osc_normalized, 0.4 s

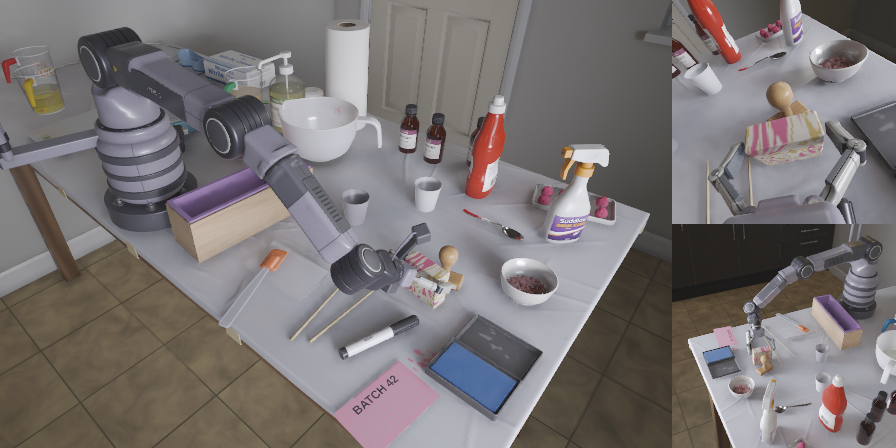R 558 327 55, -10 84 -53, 99 11 -1, 92. Camera 983 -146 633, -66 44 -61, 55 83 0

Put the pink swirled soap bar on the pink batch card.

[0.002, 0.017, -0.019, -0.004, -0.005, 0.001, -0.02]
